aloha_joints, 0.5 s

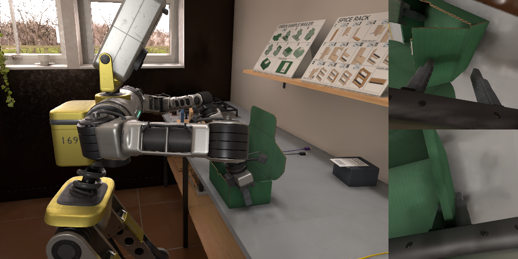R joints 95 24 -112 106 70 -65 79, 456 -48 22, 32 6 -95, 18 -98 0, 9. L joints 49 67 -44 128 82 -67 69, 414 178 129, 36 -48 -80, -16 81 -56, 65. Torso joints 348. Base. Camera 221 -887 511, 7 96 -28, 100 -7 1
[0.851, 1.170, -0.774, 2.227, 1.430, -1.171, 1.208, 0.59, 1.660, 0.411, -1.949, 1.842, 1.216, -1.131, 1.375, 0.08, 0.348, 0.000, 0.000, 0.000]

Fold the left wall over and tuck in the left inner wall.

[0.907, 1.009, -0.888, 2.218, 1.199, -1.337, 1.319, 0.86, 1.656, 0.408, -1.952, 1.840, 1.210, -1.129, 1.377, 0.06, 0.348, 0.000, 0.000, 0.000]
